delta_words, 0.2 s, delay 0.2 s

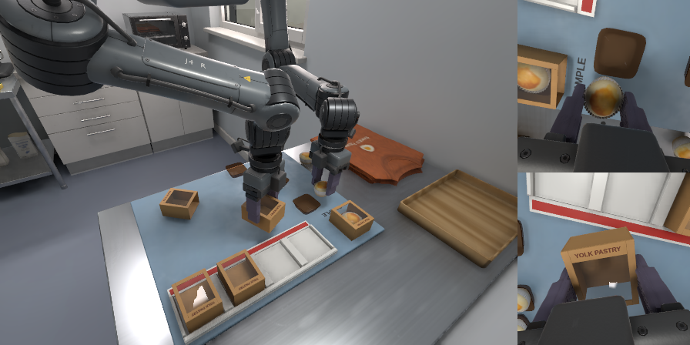R 16 430 443, 0 100 0, -57 0 -82, 68. L 184 444 547, 1 100 0, -55 0 83, 44. Base. Camera 532, 1 59 80, 100 -1 0

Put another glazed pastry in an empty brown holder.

R right 29 up 1 near 85 cw 22 close 2 L left 41 down 2 near 13 ccw 1 close 3 B500500500
